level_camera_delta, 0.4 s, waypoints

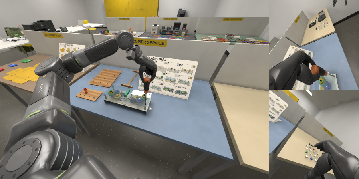R 566 367 -19, 24 91 35, 51 -42 75, 96, tips 15 -12 123, 21 106 124, 4 106 125, -13 107 122, -28 104 102. L 61 298 433, -1 100 1, -100 -1 -8, 12, tips 16 -26 124, 16 -61 125, 7 -45 62, -11 -43 56, -22 -42 51. Base. Head 37 38. Camera 589, -2 64 77, 100 3 0

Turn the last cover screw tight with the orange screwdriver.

R500500501500500500500t500500500r500500500 L502500499499543499488t501490498i501509498m500500500r500500500l500500500 B500500500
